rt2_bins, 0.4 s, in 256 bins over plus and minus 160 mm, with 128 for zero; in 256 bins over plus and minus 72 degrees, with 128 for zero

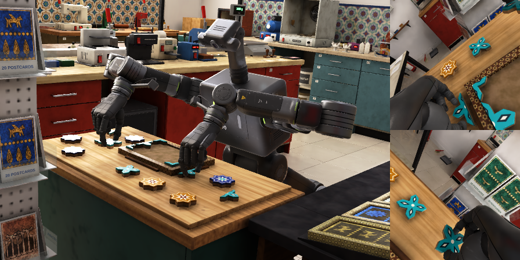R 650 -29 75, 0 1 -100, 98 19 1, 16, tips 15 25 124, 16 69 125, 6 44 70, -10 40 62, -21 40 56. L 542 208 34, 0 0 -100, -100 -3 0, 19, tips 15 -23 124, 15 -70 125, 6 -44 74, -10 -40 66, -22 -39 60. Base. Camera 1459 1096 489, -69 -67 -26, -71 70 7

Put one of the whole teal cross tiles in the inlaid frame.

0 58 148 131 128 128 162 252 128 134 126 128 122 126 128 128 125 128 129 126 127 129 126 128 128 123 128 128 128 206 128 128 128 128 128 128 128 128 128 128 128 128 128 128 128 128 128 128
